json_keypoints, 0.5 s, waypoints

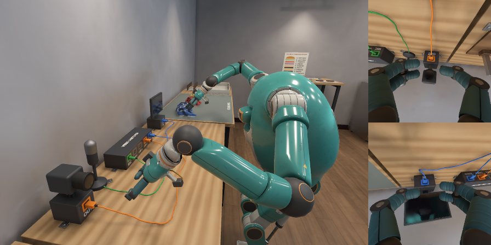R 506 -298 149, 64 15 -76, -11 99 10, 34, tips 0 -26 129, 12 25 131, -12 25 131. L 504 539 147, 67 -9 -73, 5 100 -7, 35, tips 0 26 129, 12 -25 130, -12 -26 131. Base. Camera 269 982 518, 19 -92 -34, -98 -20 0
{"right": {"points": [429.9, -316.5, 240.2, 509.4, -325.0, 146.7, 503.2, -271.3, 152.3], "thumb": [0.0, -26.1, 129.3], "index": [11.5, 25.4, 130.5], "middle": [-11.5, 25.4, 130.9]}, "left": {"points": [422.7, 549.6, 235.0, 505.1, 566.2, 145.0, 502.2, 511.8, 149.0], "thumb": [0.0, 26.5, 129.5], "index": [11.5, -25.0, 130.4], "middle": [-11.5, -25.5, 130.8]}, "base": [0.0, 0.0, 0.000]}

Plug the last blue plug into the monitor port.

{"done": true}
